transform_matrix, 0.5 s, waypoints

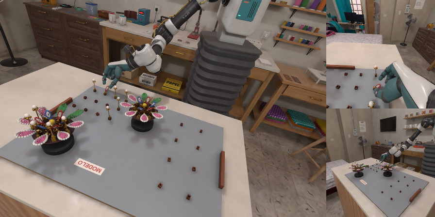R 355 -597 64, 47 -29 -83, -50 -87 2, 13, tips 15 27 124, 15 67 125, 6 43 74, -10 40 66, -22 39 60. Base. Camera 1015 -361 475, -80 5 -60, -7 98 16
matrix: 0.727 -0.499 0.472 0.355 -0.404 -0.866 -0.294 -0.597 0.556 0.023 -0.831 0.064; gripper: 0.013; thumb: 0.015 0.027 0.124; index: 0.015 0.067 0.125; middle: 0.006 0.043 0.074; ring: -0.010 0.040 0.066; little: -0.022 0.039 0.060
base: 0.000 0.000 0.000

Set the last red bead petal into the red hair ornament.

matrix: 0.719 -0.506 0.475 0.356 -0.405 -0.862 -0.305 -0.598 0.564 0.027 -0.825 0.049; index: 0.015 0.066 0.125; little: -0.021 0.039 0.060
